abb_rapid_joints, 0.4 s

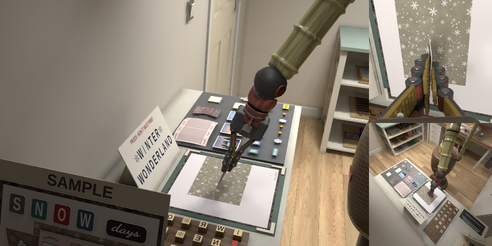R joints -29 10 44 92 -27 19 143, 565 247 86, 30 0 -95, -95 0 -30, 0. Torso joints 231. Base. Camera 415 1258 729, 24 -86 -45, -96 -29 4
MoveAbsJ [-28.8,10.5,44.5,91.9,-26.8,19.2,143.3], vmax, fine, tool0;
g_MoveTo 0.3;
Set_torso [230.8];
Set_base [0.0,0.0,0.0];

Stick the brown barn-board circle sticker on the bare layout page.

MoveAbsJ [-30.6,8.5,46.2,94.9,-26.5,18.7,145.0], vmax, fine, tool0;
g_MoveTo 0.0;
Set_base [0.0,-0.2,0.0];
